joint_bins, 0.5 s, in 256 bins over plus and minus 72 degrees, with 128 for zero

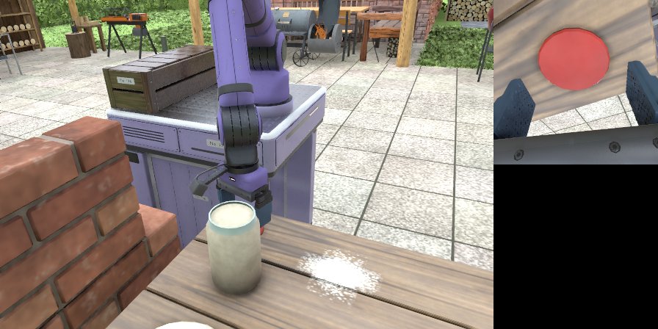R joints 80 44 13 108 -18 30 -128, 436 -623 928, 1 0 -100, -96 28 -1, 94. Camera 747 -1163 1358, -43 78 -46, 89 46 -5

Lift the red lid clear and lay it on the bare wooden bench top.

134 108 135 137 133 139 125 254
